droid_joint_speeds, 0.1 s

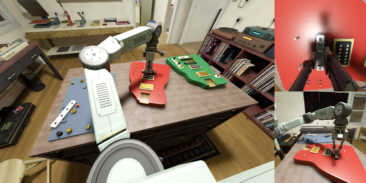R joints -15 111 92 75 69 94 54, 768 -241 73, 0 0 -100, -91 41 0, 19. Torso joints 618. Base. Head -14 48. Camera 232 -19 466, 65 -16 -74, -24 -97 0

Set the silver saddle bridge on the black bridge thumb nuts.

[0.00, 0.00, 0.01, 0.01, 0.01, -0.01, -0.01, 0.76, 0.000, 0.000, 0.000, 0.00, 0.00, 0.00]
